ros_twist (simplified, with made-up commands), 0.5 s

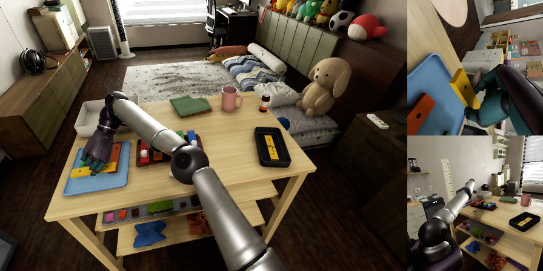R 473 504 77, -12 60 -79, -98 -19 1, 16, tips 15 25 124, 15 68 125, 6 45 64, -10 42 57, -21 41 52. Camera 26 152 612, 75 -4 -67, -5 -100 0

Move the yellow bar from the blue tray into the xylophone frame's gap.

twist: {linear: {x: 0.062, y: -0.101, z: 0.021}, angular: {x: -0.24, y: 0.05, z: -0.66}}
gripper: {position: 0.001}
thumb: {thumb_x: 0.000, thumb_y: -0.002, thumb_z: 0.000}
index: {index_x: 0.000, index_y: 0.000, index_z: 0.000}
middle: {middle_x: 0.000, middle_y: -0.001, middle_z: 0.002}
ring: {ring_x: 0.001, ring_y: -0.001, ring_z: 0.002}
little: {little_x: 0.000, little_y: 0.000, little_z: 0.002}
